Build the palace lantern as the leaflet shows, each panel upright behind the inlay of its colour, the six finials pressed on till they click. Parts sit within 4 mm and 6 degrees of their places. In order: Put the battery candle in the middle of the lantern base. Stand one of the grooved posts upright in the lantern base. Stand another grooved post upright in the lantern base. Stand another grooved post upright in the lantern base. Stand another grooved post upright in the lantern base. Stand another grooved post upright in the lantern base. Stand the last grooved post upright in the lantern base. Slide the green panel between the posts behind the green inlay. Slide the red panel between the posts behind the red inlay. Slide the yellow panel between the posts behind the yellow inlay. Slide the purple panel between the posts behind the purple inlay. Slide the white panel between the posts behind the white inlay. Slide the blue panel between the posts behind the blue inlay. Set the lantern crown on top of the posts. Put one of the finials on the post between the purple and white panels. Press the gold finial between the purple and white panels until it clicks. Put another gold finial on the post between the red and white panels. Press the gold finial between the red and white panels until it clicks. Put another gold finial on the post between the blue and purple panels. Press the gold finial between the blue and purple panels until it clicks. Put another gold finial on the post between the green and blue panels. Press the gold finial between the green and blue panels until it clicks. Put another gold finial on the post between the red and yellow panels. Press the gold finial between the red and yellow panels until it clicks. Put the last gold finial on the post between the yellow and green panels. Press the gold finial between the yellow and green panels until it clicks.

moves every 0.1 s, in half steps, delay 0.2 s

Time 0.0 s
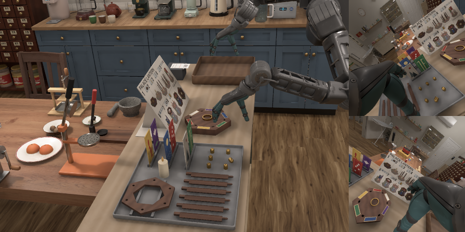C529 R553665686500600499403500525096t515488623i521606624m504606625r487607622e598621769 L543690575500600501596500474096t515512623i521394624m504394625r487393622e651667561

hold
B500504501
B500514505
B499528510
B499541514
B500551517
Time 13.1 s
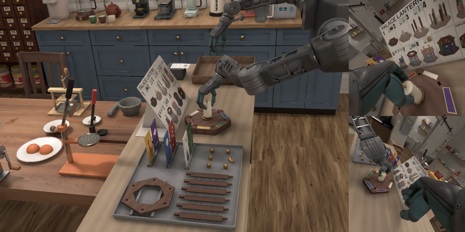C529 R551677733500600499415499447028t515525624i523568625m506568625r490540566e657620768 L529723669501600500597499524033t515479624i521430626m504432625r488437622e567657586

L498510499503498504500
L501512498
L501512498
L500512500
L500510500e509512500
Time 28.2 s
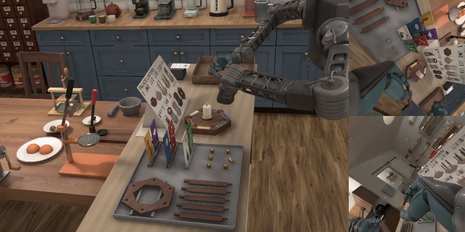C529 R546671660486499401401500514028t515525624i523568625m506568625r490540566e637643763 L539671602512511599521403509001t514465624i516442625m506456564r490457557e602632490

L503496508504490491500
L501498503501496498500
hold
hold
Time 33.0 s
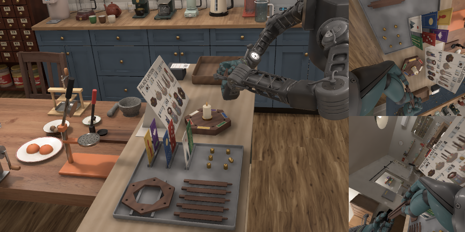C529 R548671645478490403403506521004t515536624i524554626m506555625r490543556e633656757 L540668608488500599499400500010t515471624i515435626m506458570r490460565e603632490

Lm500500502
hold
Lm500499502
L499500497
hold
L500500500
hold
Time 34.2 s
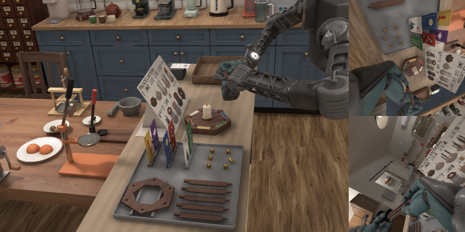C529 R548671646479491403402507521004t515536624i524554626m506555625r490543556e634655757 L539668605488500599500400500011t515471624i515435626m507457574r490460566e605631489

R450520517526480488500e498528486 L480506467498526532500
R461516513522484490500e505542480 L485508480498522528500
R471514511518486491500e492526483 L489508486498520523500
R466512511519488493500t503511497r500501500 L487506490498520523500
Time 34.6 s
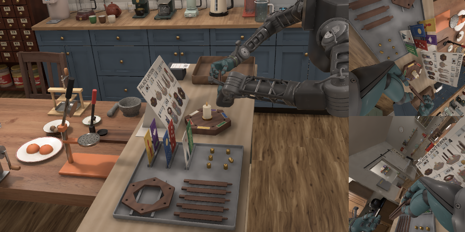C529 R540676650491508401401512509004t515536624i524554626m506555625r490543556e633655757 L535668594504500600518402500011t515471624i515435626m507457574r490460566e608629487

R462512511520488494500 L485506489497520525500
R440520514534482489500 L478514481497530536500e483508508
R415526522551474486500t502512496i498492497 L467524471494542550500
R397524527561472488500 L455528468494548559500
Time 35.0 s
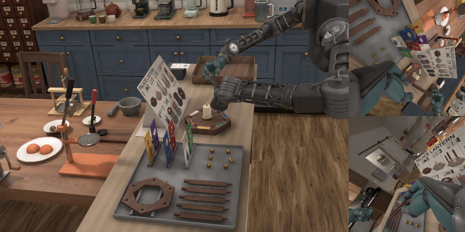C529 R534679652502522402401517501004t515536624i524554626m506555625r490543556e628658754 L533670591519504598536407497011t515471624i515435626m507457574r490460566e606631488

R398526525565476488500t502514496 L457534469494550561500
R405528524569480488500t502515495i498491496m500495498 L459538470493550563500
R409526524572484492500i497490496 L456540471493550563500
R416528520572490492500t502515494e404436413 L456544471492550560500
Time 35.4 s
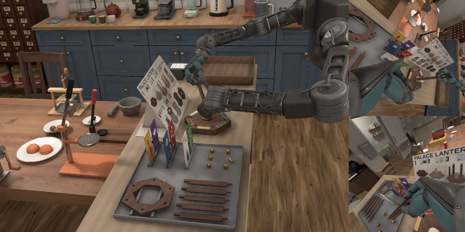C529 R514687658524558422404528492004t515536624i524554626m506555625r490543556e605653744 L526677584546521586567428482011t515471624i515435626m507457574r490460566e599637492

R426530516572496492500e411436401 L458548472492550560500
R438530511571502494500 L460552472492548560500
R448532507570504493500 L462554473492548560500
R459534503563508492500 L465556475490550559500
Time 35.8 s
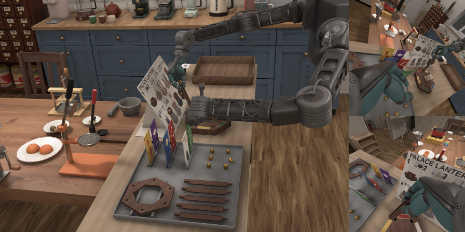C529 R496694664535586463407538501004t515536624i523555626m506555625r490543556e583640724 L517687577559550564581462456011t515471624i515435626m507457574r490460566e591644500

R470532499556510493500 L467556476489550557500
R481526498542508495500 L468560474489550557500e475514530
R491516496528504497500 L471564473488552558500
R496510498516502499500t502513496i499490497 L472568474490554559500
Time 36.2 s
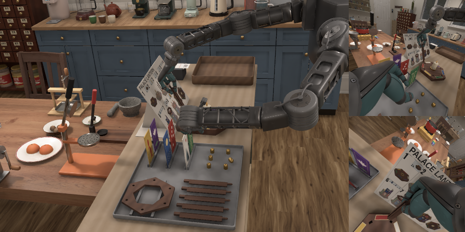C529 R487701667540592504411538524004t515537624i523555626m506555625r490543556e573634696 L509701570550577540569492428011t515471624i515435626m507457574r490460566e585650507

R498506499t502511497i499491497m500496499 L476572476488554558500
Rt501510497i498492497 L479576475486556558500
Ri498493497 L484578473486556558500
L489580473487556556500
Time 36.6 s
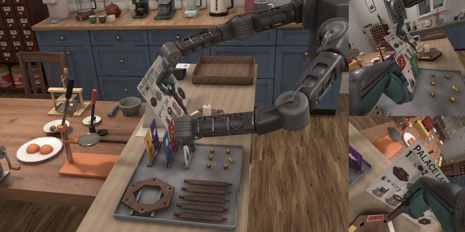C529 R486703667542590515412536531004t515536624i524554626m506555625r490543556e572634682 L502716564523596518535510407011t515471624i515435626m507457574r490460566e581654513

L491578472487554551500
L492560479488544541500
L495540487492528527500
L497522492496514514500
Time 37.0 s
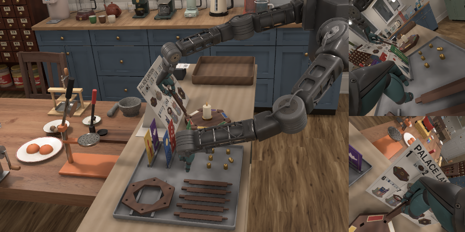C529 R486703667541590515412535531004t515536624i524554626m506555626r490543556e572634682 L497733557487599508491506401011t515471624i515435626m507457574r490460566e581660518

L499508497497506505500
hold
hold
hold
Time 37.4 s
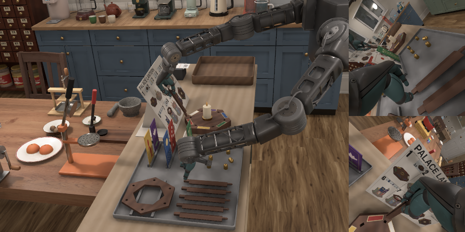C529 R486703667541590515412535531004t515536624i524554626m506555626r490543556e572634682 L496739555475597507477501403011t515471624i515435626m507457574r490460566e581661519

hold
L500500500
hold
R498500499 L500504500
R497502501501502498500 L500516500
R502506501500502496500 L500526500e491504514
R508514502500502496500 L501530498e488506516
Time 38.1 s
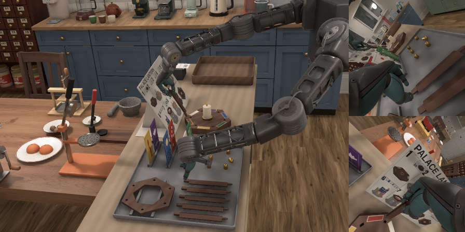C529 R486703667541590515412535531004t515536624i524554626m506555626r490543556e572634682 L496739555475597506476500403011t515471624i515435626m507457574r490460566e581661519

R511518505t503511497m500496498 L500526500500502500500e492506518
R506516505 L501518503
R503512504t503512496 L500510500500500500500t500495500i501506500
R502510496t502511496 L499504497
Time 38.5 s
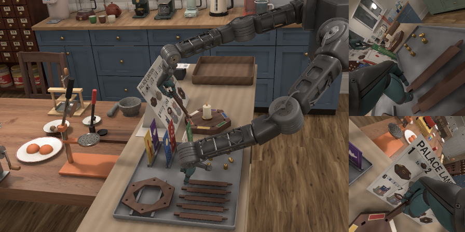C529 R487706667544589515413538532004t515536624i524554626m506555626r490543556e573635679 L496745555475597507476500403011t515471624i515435626m507457574r490460566e580663523

R503510499 Lt500495500i501506500
R505510503 Lt500495500i501507500
R505506504499500502500 Lt500495500i501507500
R508498506498500508500 Lt500499500
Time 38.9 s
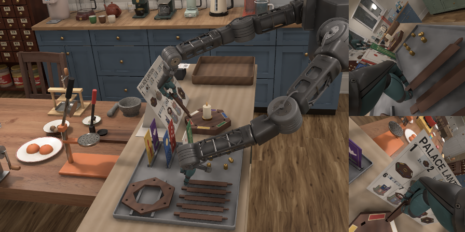C529 R487708667544589515413538532004t516536624i524554626m506555625r490543556e573636680 L496746555475597507476501403004t515467624i516439626m507457574r490460566e579663524

R516492508497500512500 Lt500496498i501507497m500500499
R522490510496500514500t501511497i498492497 Lt500495498i501508497m500500497r500500497
R526490510493500519500t502513496i498491497m499495498e513490599 Lt500491498i501509497
R537488511491500524500t502514495i497491496m499494497 Li501508498m500500497
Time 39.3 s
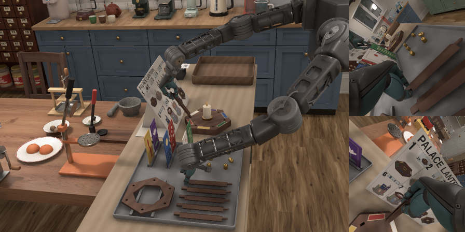C529 R489708668539591514411533532004t516536624i524554626m507555625r490543556e573637694 L496746556475597507476501403001t515466625i516442627m507457574r490460566e579663524

R546488515490500526500t502515495i497490496 Lm500500497r500499497
R554492516487500532500 Lt501493498m500500497
R562494518486500535500
R556500517488500530500
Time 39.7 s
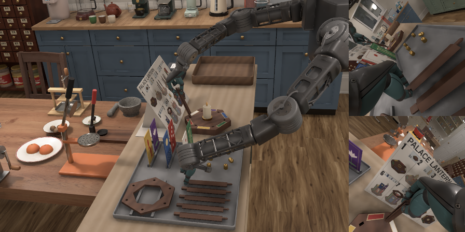C529 R496705671522597509407519530003t515536624i524555626m506555625r490543556e578635717 L496746555475597507476501403001t515465625i516443626m507457570r490460562e579663524

R540506510493500519500
R521506503497500507500t502514495
Rt502510497i498492497m500496498
hold
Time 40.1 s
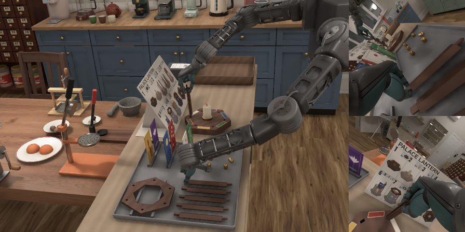C529 R506705674501600501404501530003t515536624i524554626m506555625r490543556e589637734 L496746555475597507476501403001t515466625i516443626m507457568r490459560e579663524

hold
hold
hold
R500510500 L507464499496500489500
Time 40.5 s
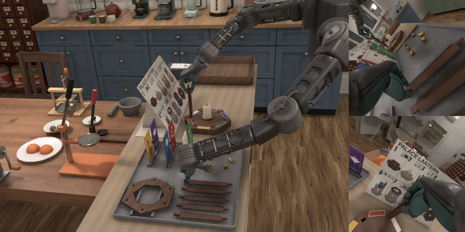C529 R507705674500600500404500530004t515536624i524554626m506555625r490543556e589637735 L496746555475597507476501403001t515466625i516443626m507457568r490459560e579663524

R503518499 L512424497495500478500
R502518496 L517404492494500475500
R501510498t501508498i499494498m500497499 L528408493495500473500
Rt500503499i500498499m500499499 L539412492495500473500
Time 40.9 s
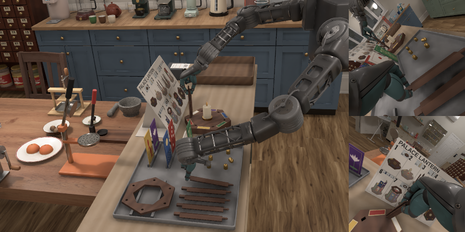C529 R507707674501600500404501530004t515536624i524554626m506555625r490543556e589638735 L498738555483598505476500403001t515466625i516443626m507457568r490459560e579660521

Rt500499500i500501500m500501500 L546418491493500472500m500499499e508462464
R500504500t500497500i500504500m500503500e498494499 L555424486493500472500r500500499e511466463
Rt500495500i500505500m500505500 L562432485496500471500e520470463
R500500500t500490500i499513500m500512500r500498504 L569438484495500473500
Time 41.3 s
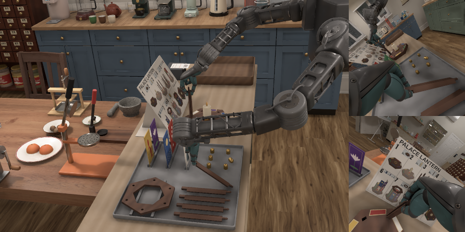C529 R507708674500600500404500530005t515535624i524554626m506555625r490543556e589638735 L505721553499600501476500403001t515465625i516443626m507457568r490459560e580652513

Rt500493500i499510500m500510500r500497506 L569440484496500476500
Rt500497500r500497507 L560436486498500481500
R500496500t500499500i500502500r500499506 L545434488499500488500
R500474500m500501500 L528446493
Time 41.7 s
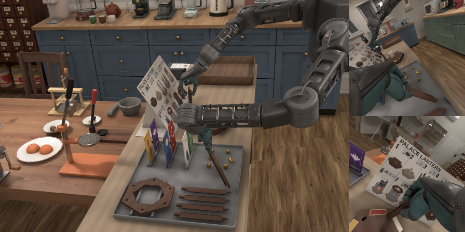C529 R507708674501600500404501530025t515526624i524566626m506566625r490541559e589638734 L521705549520598495476500403001t515465625i516443626m507456567r490459560e586646504

R500450500r500500502 L514464498
R499444502r500500501 L506482501
R499450502 L503492499
R500466500 L501498498499500497500
